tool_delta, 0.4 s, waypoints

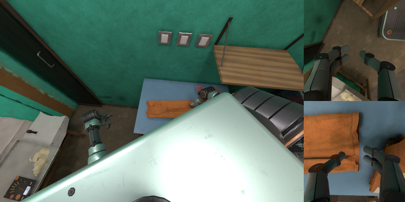R 374 817 373, 1 100 0, 100 -1 0, 41, tips 0 -30 145, 12 28 147, -12 29 146. L -343 799 234, 1 99 16, 46 14 -88, 21, tips 0 20 145, 12 -19 147, -12 -19 147. Base. Head -28 62. Camera 868, 0 88 47, 100 0 0

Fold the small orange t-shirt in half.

R498485531500500500499t500500500i500500500m500501500 L500500500500500500499t500500501i500500500m500500500 B500500500 E501500
